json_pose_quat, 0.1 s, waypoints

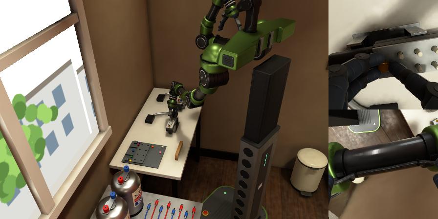R 276 -198 1626, 0 0 -100, 100 0 0, 126, tips 0 -75 146, 12 74 147, -12 74 147. L 579 23 953, 0 -3 -100, -23 97 -3, 7, tips 0 15 146, 12 -7 146, -12 -10 147. Base. Camera -663 1274 2261, 60 -56 -58, -71 -70 -5
{"right": {"position": [0.276, -0.198, 1.626], "rotation": [0.002, -0.707, -0.707, 0.001], "gripper": 0.126, "thumb": [0.000, -0.075, 0.146], "index": [0.012, 0.074, 0.147], "middle": [-0.012, 0.074, 0.147]}, "left": {"position": [0.579, 0.023, 0.953], "rotation": [0.000, -0.118, 0.993, -0.013], "gripper": 0.007, "thumb": [0.000, 0.015, 0.146], "index": [0.012, -0.007, 0.146], "middle": [-0.012, -0.010, 0.147]}, "base": [0.000, 0.000, 0.000]}

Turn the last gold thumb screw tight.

{"right": {"position": [0.275, -0.197, 1.626], "rotation": [0.001, -0.707, -0.707, 0.001]}, "left": {"position": [0.577, 0.025, 0.952], "rotation": [-0.004, 0.175, 0.984, -0.014], "gripper": 0.000, "thumb": [0.000, 0.000, 0.139], "index": [0.012, 0.002, 0.142], "middle": [-0.012, 0.004, 0.142]}}
